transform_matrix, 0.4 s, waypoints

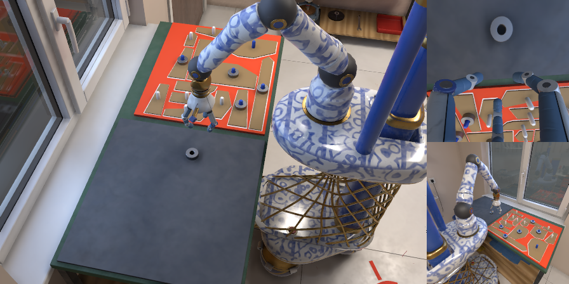R 467 80 77, 0 0 -100, 82 -57 0, 60, tips 0 -38 146, 33 19 147, -33 19 146. Base. Camera 233 1060 1233, 12 -61 -78, -98 -20 0
matrix: 0.572 0.820 -0.002 0.467 0.820 -0.572 -0.004 0.080 -0.004 0.000 -1.000 0.077; gripper: 0.060; thumb: 0.000 -0.038 0.146; index: 0.033 0.019 0.147; middle: -0.033 0.019 0.146
base: 0.000 0.000 0.000

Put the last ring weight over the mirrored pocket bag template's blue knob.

matrix: 0.571 0.821 -0.002 0.484 0.821 -0.571 0.000 0.175 -0.001 -0.001 -1.000 0.074; gripper: 0.061; thumb: 0.000 -0.037 0.146; index: 0.032 0.018 0.147; middle: -0.032 0.018 0.146
